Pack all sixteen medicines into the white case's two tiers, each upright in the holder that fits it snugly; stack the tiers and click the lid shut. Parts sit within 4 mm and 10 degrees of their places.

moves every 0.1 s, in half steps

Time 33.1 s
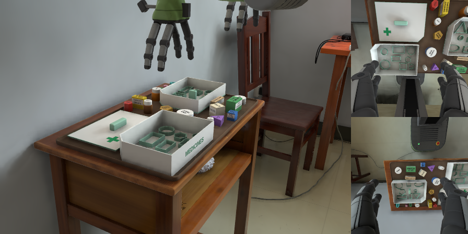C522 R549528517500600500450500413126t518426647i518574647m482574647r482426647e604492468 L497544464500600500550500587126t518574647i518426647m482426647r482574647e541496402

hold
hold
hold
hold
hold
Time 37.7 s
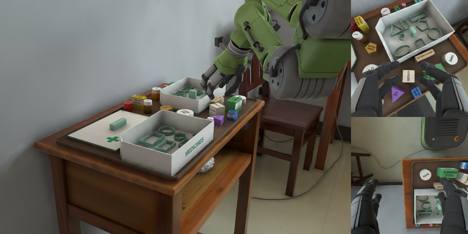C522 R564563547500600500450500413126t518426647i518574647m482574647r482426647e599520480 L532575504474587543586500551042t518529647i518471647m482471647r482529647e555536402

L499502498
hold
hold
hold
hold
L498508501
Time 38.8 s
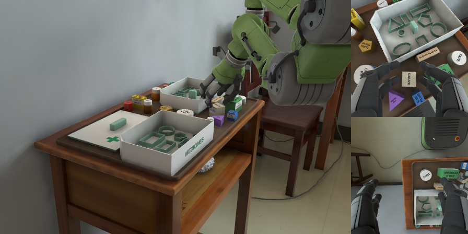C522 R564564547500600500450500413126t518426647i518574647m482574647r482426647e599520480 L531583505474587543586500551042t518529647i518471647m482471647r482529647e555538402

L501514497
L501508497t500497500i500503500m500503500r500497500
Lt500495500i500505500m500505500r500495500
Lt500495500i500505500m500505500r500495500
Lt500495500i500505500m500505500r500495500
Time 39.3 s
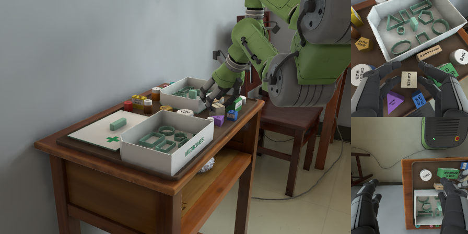C522 R564564547500600500450500413126t518426647i518574647m482574647r482426647e599520480 L531585505474587543586500551033t518525647i518475647m482475647r482525647e555538402

Lt500496499i500505499m500506499r500494499
Lt500492497i500511496m500512496r500488496
L499496498t500489496i500517494m500519493r500481493
L498484494
L495470487500496500500t500506502i500492503m500501500r500499500
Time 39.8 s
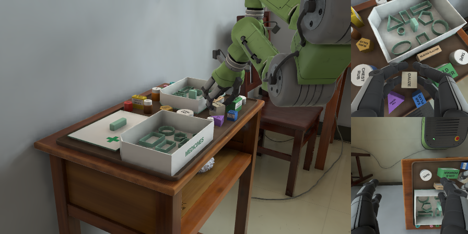C522 R564564547500600500450500413126t518426647i518574647m482574647r482426647e599520480 L531584505474587543586500551005t518512643i518492642m482478646r482522646e555538401

L489458470500492500500t500509504i500487505m500501501r500499501
L482454451500488500500
L473454431500484500500m500503500r500497500
L465454415500478500500m500504499r500496499
L458460402500474500500
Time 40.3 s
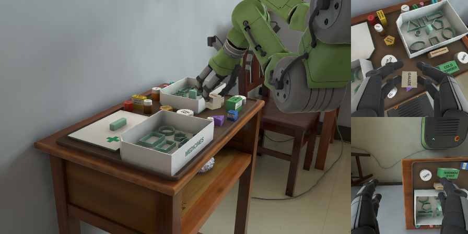C522 R564564547500600500450500413126t518426647i518574647m482574647r482426647e599520480 L525572490469586540579499562026t518521647i518479647m482476647r482524647e556538391

L455468395498472501500m500505499r500495499
L453478389498470501500
L453488389498470501500m500505499r500495499
L454504391498470501500m500506499r500494499
L457520401498472501500m500506498r500494498
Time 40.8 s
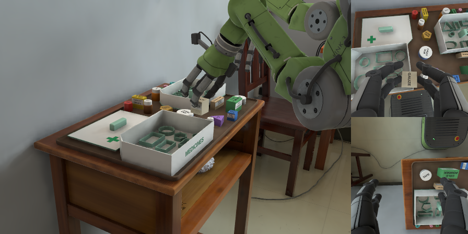C522 R564564547500600500450500413126t518426647i518574647m482574647r482426647e599520481 L512567461461587531560499580026t518521647i518479647m482477647r482523647e560537373

L467538421499478503500
L478548444499484503500m500507498r500493498
L489548470
L496542489
L499524496m500508498r500493498
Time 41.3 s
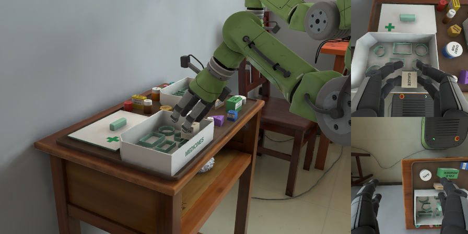C522 R564564547500600500450500413126t518426647i518574647m482574647r482426647e599520481 L507579449457586525550500586026t518521647i518479647m482477647r482523647e565538364

Lr500492498
hold
hold
Lm500509497r500491497
L502500499
hold
Lm500510497
Lr500490497
L502498499
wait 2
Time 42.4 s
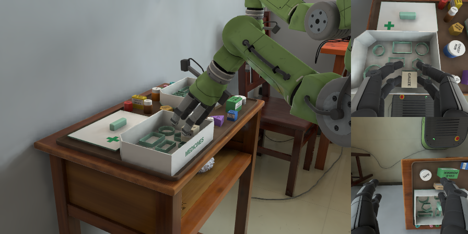C522 R564564547500600500450500413126t518426647i518574647m482574647r482426647e599520481 L507580449456586525550500586026t518521647i518479647m482477647r482523647e565538363

L499504498502498499500m500511497r500489497
L501508496
L501512496
L501516497
L501516497m500512497r500488497
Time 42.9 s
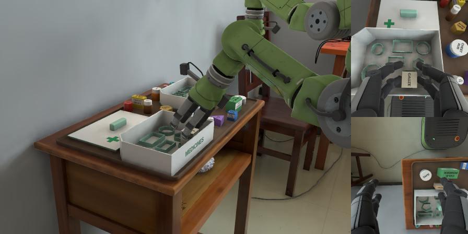C522 R564564547500600500450500413126t518426647i518574647m482574647r482426647e599520481 L507582448457586525549499587026t518521647i518479647m482477647r482523647e565538363

L501512497t500503500i500497500m500509497r500491497
Lt500508500i500492500m500503498r500497498
Lm500502498r500498498
Lm500501498r500499498
Lm500500499r500500499
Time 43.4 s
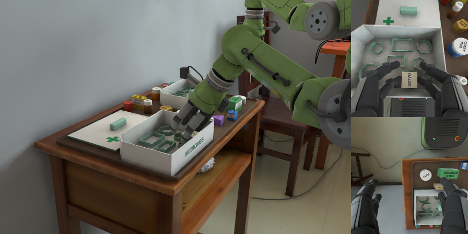C522 R564564547500600500450500413126t518426647i518574647m482574647r482426647e599520481 L507584448456586525549499587041t518529647i518472647m482476646r482524646e565538363

Lm500500499r500500499
Lm500499500r500501500
Lm500498500r500502500
Lm500497501r500503501
Lm500496501r500504501
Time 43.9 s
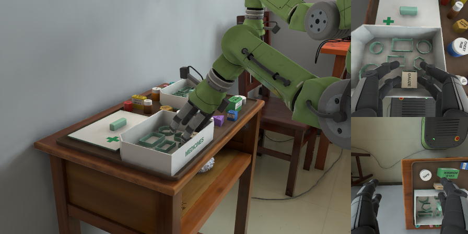C522 R564564547500600500450500413126t518426647i518574647m482574647r482426647e599520481 L507584448457586525549499587042t518529647i518471647m482475645r482525645e565538362

Lm500497501r500503501
R502498499
R511498507
R523500515
R535500526
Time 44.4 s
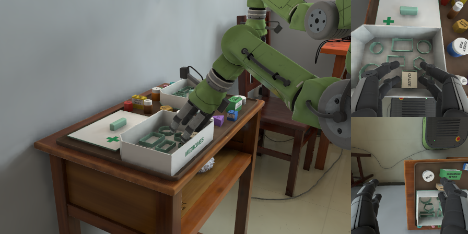C522 R567564549500600500450500413126t518426647i518574647m482574647r482426647e599520481 L507584448457586525549499587042t518529647i518471647m482472646r482528646e565538362

R547500536
R559500546
R569500554
R574500558
R574500556
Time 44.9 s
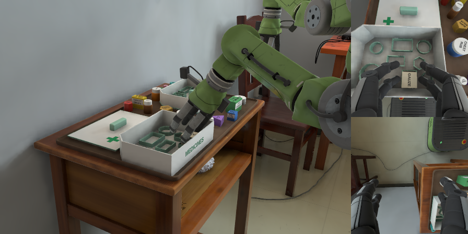C522 R585565564499600500450499413126t518426647i518574647m482574647r482426647e601519489 L507584448457586525549499587042t518529647i518471647m482472646r482528646e565538362

R565500549
R552500538 L502498499
R529498521 L501484497
L503468501t500496499i500503500m500502500r500498500
R501498497 L512456515t500497500
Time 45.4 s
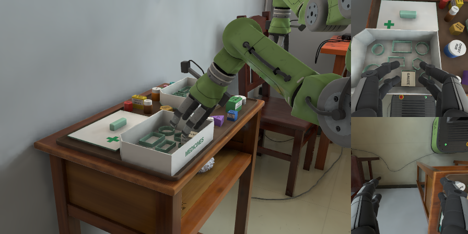C522 R594565571500600500450500413126t518426647i518574647m482574647r482426647e603517496 L507580449456586525549499587039t518527647i518472647m482472646r482528646e565538363

L526454535t500493498i500509498m500509498r500491498
L544464563500502500500t500497500i500503500m500503500r500497500
L561480584t500495499i500507499m500506499r500494499
L569496596t500501501i500499501m500499501r500501501
L570508600
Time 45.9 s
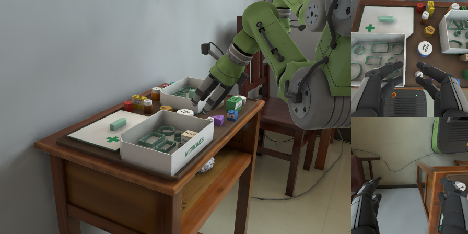C522 R594565571500600500450500413126t518426647i518574647m482574647r482426647e603518496 L522574470456586525550500587028t518523646i518478646m482478646r482522646e558538377

L572514599
L570518594499502498500
L562520584
L551522571
L539522556502502499500
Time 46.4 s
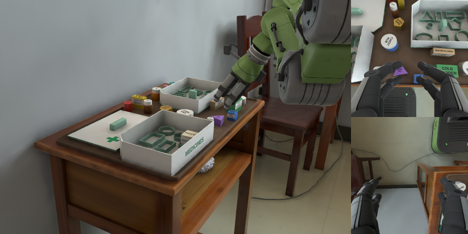C522 R594565571500600500450500413126t518426647i518574647m482574647r482426647e603518496 L537579492456587525550501587031t518524647i518477647m482477646r482523646e559537400

L529520538
L515512518
hold
hold
hold
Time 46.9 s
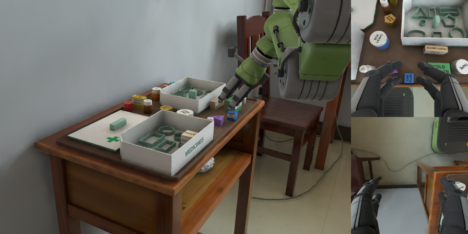C522 R594565571500600500450500413126t518426647i518574647m482574647r482426647e603518495 L541581497457586525551500586031t518524647i518477647m482477646r482523646e560537405

hold
hold
L499512498
L499524498499502498500
L501524496
L501518496502500499500
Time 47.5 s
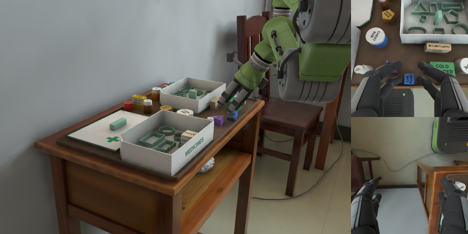C522 R594565571500600500450500413126t518426647i518574647m482574647r482426647e603518496 L541586497458587525552500586031t518524647i518477647m482477646r482523646e560537405

L501512497
L502506499t500497500i500503500m500502500r500498500
L500504500t500495500i500505500m500504500r500496500
L499500498t500495500i500505500m500504500r500496500
Lt500495500i500505500m500504500r500496500
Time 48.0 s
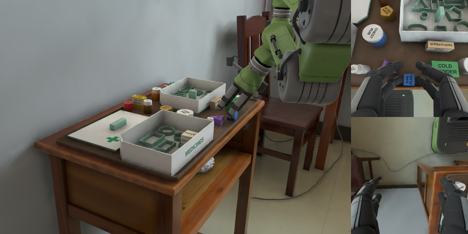C522 R594565571500600500450500413126t518426647i518574647m482574647r482426647e603518496 L541588497458587526551500586024t518520647i518480647m482479646r482521646e560538404

Lt500499500i500501500m500501500r500499500
Lt500496498i500506498m500506498r500495498
L501496497t500492497i500512496m500512496r500488496
L500484500t500488495i500518492m500519493r500481493
L496468508m500518493
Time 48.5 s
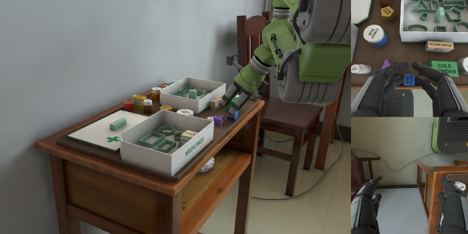C522 R594565571500600500450500413126t518426647i518574647m482574647r482426647e603518496 L541587497458587526551500586006t518512644i518490644m482482646r482518646e560538404

L489454521i500507497
L482446538t500508504i500488505m500501501r500499501
L473444559
L463442579i500490504m500502501r500498501
L457448592500498500500r500497500
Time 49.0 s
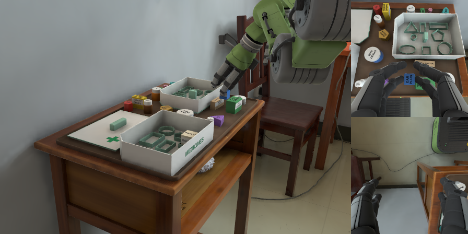C522 R594565571500600500450500413126t518426647i518574647m482574647r482426647e603518496 L535573511458587526551500586014t518515646i518485646m482481647r482519647e559531418

L455456597m500504500r500496500
L455474593m500504499
L461496580m500505499r500495499
L477532549503500501500m500505498r500495498
L493562515
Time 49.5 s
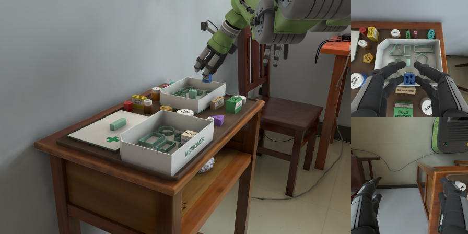C522 R594565571500600500450500413126t518426647i518574647m482574647r482426647e603518495 L524568533457587525550500587016t518516647i518484646m482482648r482518648e555517441

L503564497m500506498r500494498
L504548494m500506498r500494498
L502528495
Lm500507497r500493497
hold
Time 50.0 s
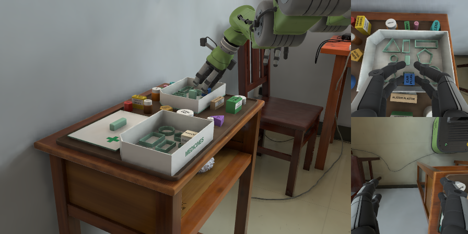C522 R594565571500600500450500413126t518426647i518574647m482574647r482426647e603518495 L524581533457587525550500586016t518516647i518484646m482482647r482518647e555519441

Lm500507497r500493497
hold
Lm500508497r500492497
hold
L501498496
Lm500509497r500491497
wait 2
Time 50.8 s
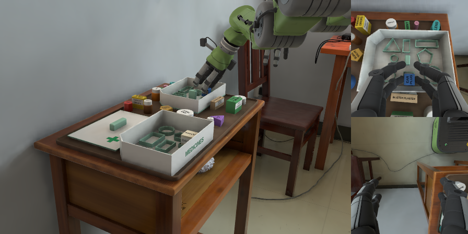C522 R594565571500600500450500413126t518426647i518574647m482574647r482426647e603518495 L524581533457587525550500586016t518516647i518484646m482482647r482518647e555519440

L499502496
L499506496499502498500m500510497r500490497
L499512496
L499514498
L501512497r500489497
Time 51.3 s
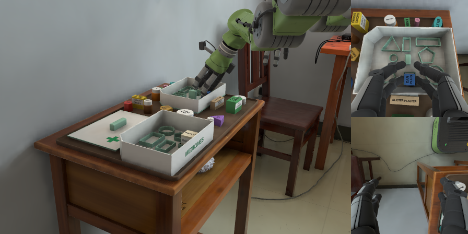C522 R594565571500600500450500413126t518426647i518574647m482574647r482426647e603518495 L524584533458587525551500586016t518516647i518484646m482482647r482518647e554519440

L501508497t500503500i500496500m500508497r500492497
L501506497t500508500i500492500m500502498r500498497
Lm500501498r500499497
Lm500500498r500500498
Lm500499499r500501499
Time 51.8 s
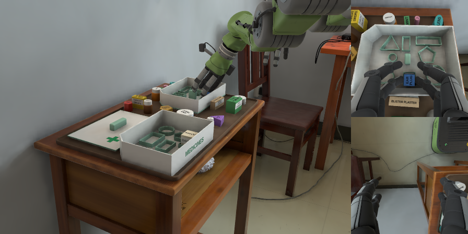C522 R594565571500600500450500413126t518426647i518574647m482574647r482426647e603518495 L524585533458587525551500586031t518524647i518477646m482481645r482519645e554519441

Lm500499500r500501500
Lm500498500r500502501
Lm500497501r500503501
Lm500496501r500504502
hold
Lm500498501
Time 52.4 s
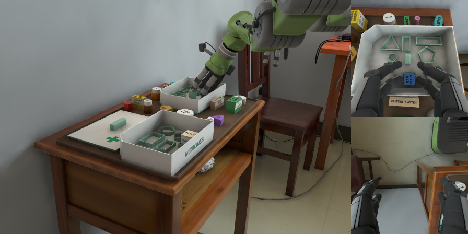C522 R594565571500600500450500413126t518426647i518574647m482574647r482426647e603518495 L524585533458587525551500586031t518524647i518476646m482477646r482524647e554519441

L501496496
L501486496
L503472497t500503500i500497500m500498500r500503500
L508456493497500497500t500508500i500491500m500492500r500508500
L518448485495500491500t500513500i500486500m500487500r500513500
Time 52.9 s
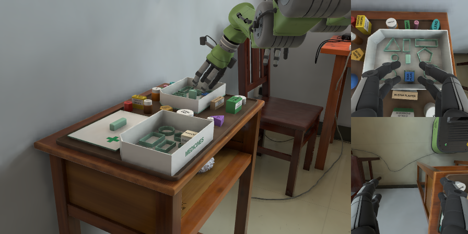C522 R594565571500600500450500413126t518426647i518574647m482574647r482426647e603518495 L525578532459588524551500586042t518529647i518471646m482471647r482529647e554519440

L539458467489500483500t500513500i500487500m500487500r500513500
L559472453482502473500t500508500
L571492444477502466500
L575508443476502464500
L570518447479502467500
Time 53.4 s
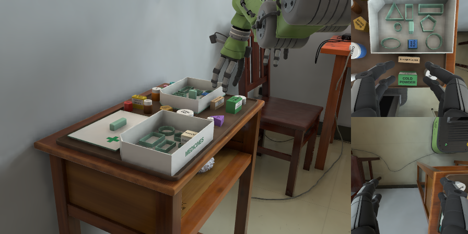C522 R594565571500600500450500413126t518426647i518574647m482574647r482426647e603518495 L543575519485598509553500585063t518540647i518461646m482461647r482539647e555519437

L558522453483502470500
L545522465485500478500
L531522474490500484500
L516514486495500491500
hold
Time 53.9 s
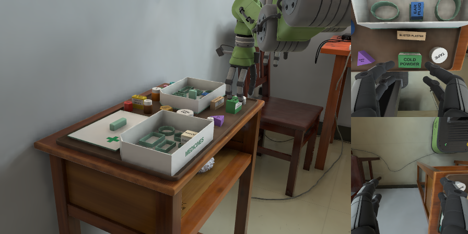C522 R594565571500600500450500413126t518426647i518574647m482574647r482426647e603518495 L552580512500600500553500585063t518540647i518461646m482461647r482539647e555520435

hold
L499510498
L499522498
L499522498
L501518497
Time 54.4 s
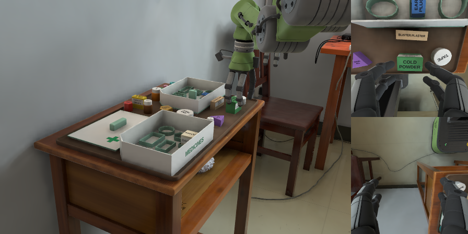C522 R594565571500600500450500413126t518426647i518574647m482574647r482426647e603518495 L552584512500600500553500585063t518540647i518461646m482461647r482539647e555521435

L501512497
L501508496t500497500i500503500m500503500r500497500
Lt500495500i500505500m500505500r500495500
Lt500495500m500505500
Lt500495500i500505500m500505500r500495500
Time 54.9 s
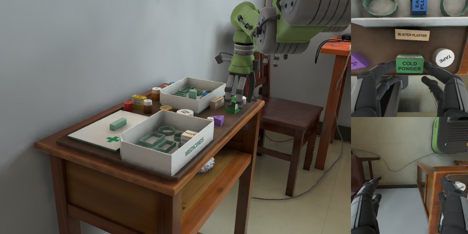C522 R594565571500600500450500413126t518426647i518574647m482574647r482426647e603518495 L552586512500600500553500585055t518535647i518465646m482465647r482535647e555521435

Lt500498500i500503500
Lt500493498i500510498m500510498r500490498
Lt500488497i500518496m500516496r500483496
Lt500485496i500521495m500518495r500482495
L501496497t500484496i500523495m500514496r500486496
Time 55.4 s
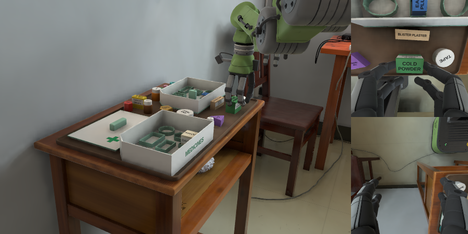C522 R594565571500600500450500413126t518426647i518574647m482574647r482426647e603518495 L552586512500600500553500585050t518533646i518467646m482483643r482517643e555521435

L499484496t500488498i500517497m500503500r500498500
L493468492t500491499i500513498m500494502r500506502
L482458479t500493499i500510498m500490503r500510503
L468452465t500494499i500508499m500491502r500509502
L451452448t500495499i500507499m500493502r500507502
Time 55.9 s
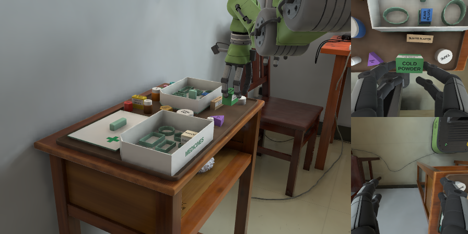C522 R594565571500600500450500413126t518426647i518574647m482574647r482426647e603518495 L548578508500600500553500585051t518533647i518466646m482478645r482522645e554522431

L436454436t500496499i500506499m500494501r500505501
L426462425498498501500t500496500i500505500r500504501
L421470418t500496500m500497501
L419478417498498501500t500494499i500509499m500502500r500499500
L416484416t500493498i500511498m500504499r500497499
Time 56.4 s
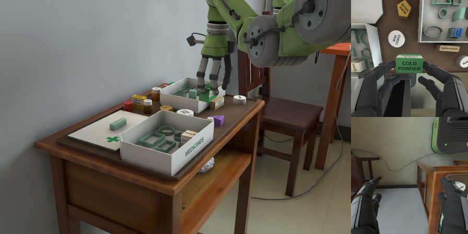C522 R594565571500600500450500413126t518426647i518574647m482574647r482426647e603518496 L526568487500600501552499586052t518533647i518465647m482473646r482527646e548524416

L414490414498498501500t500494499i500509498m500503499r500498499
L415496414t500496499i500508499m500499500r500501500
L415504414498498501500t500496500i500506499m500497501
L416510416t500496500m500497501r500503501
L419518419498498501500
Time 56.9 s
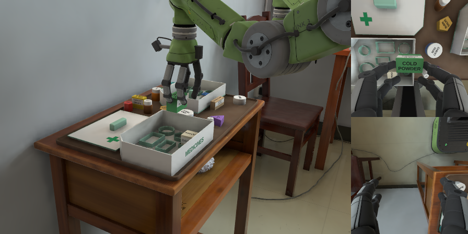C522 R594565571500600500450500413126t518426647i518574647m482574647r482426647e603518496 L503568465501600501550499586052t518534647i518466647m482472646r482528646e544524402

L426528425t500495499r500501500
L439538437t500496499
L455540453m500499500
L472540470
L486534484t500494499i500509499m500502500r500498500
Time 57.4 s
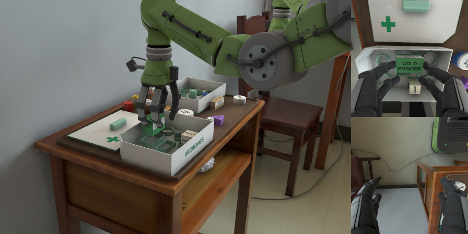C522 R594565571500600500450500413126t518426647i518574647m482574647r482426647e603518496 L490579452501600500550499587052t518534647i518466647m482471646r482528646e542528396

L495520493t500493499i500511498m500505499r500496499
Lt500492499r500495499
Lt500493499i500509499m500502500r500498500
Lt500495499i500508499m500498500r500501501
L501500497t500496499i500506499m500496501r500504501
L501502497498498501500i500505499
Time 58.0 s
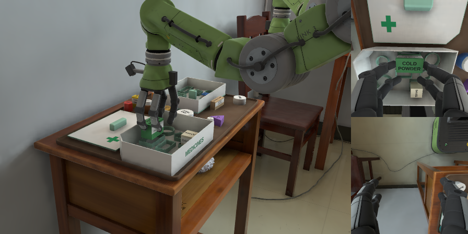C522 R594565571500600500450500413126t518426647i518574647m482574647r482426647e603518496 L490581452500600500550500587052t518533647i518466647m482474646r482526646e542529396

L499506498t500497499m500497500r500503500
L499512498500498500500i500505499m500498500r500503500
L499514498t500496500i500506499m500499500r500501500
L499512498t500492499i500511498m500505499r500495499
L501510497t500493499i500510498m500506499r500494499
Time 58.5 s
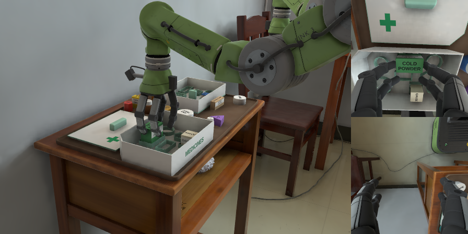C522 R594565571500600500450500413126t518426647i518574647m482574647r482426647e603518496 L489584452500600499549500587052t518533647i518466647m482472646r482528646e542530396

L501506497t500498500i500503500m500501500r500499500
L499500498500500500500t500501500i500499500m500496501r500504501
Lt500502500i500498500m500494501r500506501
Lt500503499i500498500m500495500r500505500
L501500497t500503500i500498500m500496500r500505500
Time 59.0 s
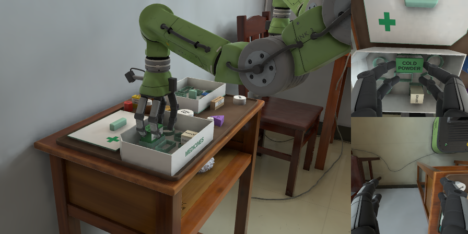C522 R594565571500600500450500413126t518426647i518574647m482574647r482426647e603518496 L489585452501600499549500587056t518536647i518464647m482470646r482530646e542530396

Lt500505500i500495500m500492500r500508500
Lt500503500i500496500m500491500r500508500
Li500498500
Lr500504500
hold
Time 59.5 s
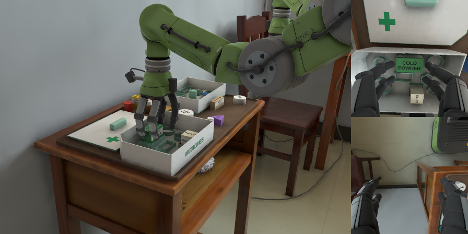C522 R594565571500600500450500413126t518426647i518574647m482574647r482426647e603518496 L489585452500600499549500587064t518540647i518460647m482461646r482539646e542530396

hold
R489500487 L501484496500498500500
R476502475499500498500t500503500i500497500m500497500r500503500 L497468492500496500500
R463504462499502496500t500508500i500492500m500492500r500508500 L491456482500486500500
R451504452499502496500t500512500i500488500m500488500r500512500 L486452469500474500500
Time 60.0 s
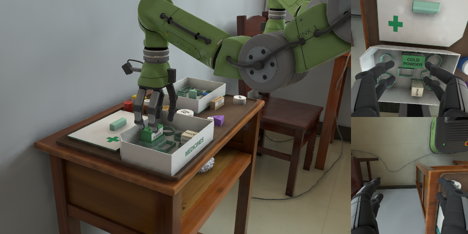C522 R588566565502600500450501414119t518432647i518567647m482567647r482433647e602519492 L488578449500600499542500591064t518540647i518460647m482460646r482540646e542529396

R436508440496502495500t500510500i500489500m500489500r500511500 L482456456500464500500
R425512429496502495500t500508500i500489500m500489500r500511500 L476464447500456500500
R416514422495502493500t500506500i500489500m500489500r500511500 L472474440500450500500
R413516419494502494500t500505500i500489500m500489500r500511500e486504469 L470482436500448500500
R413518419494504496500t500506500i500490500m500490500r500510500e487504475 L469486437500446500500
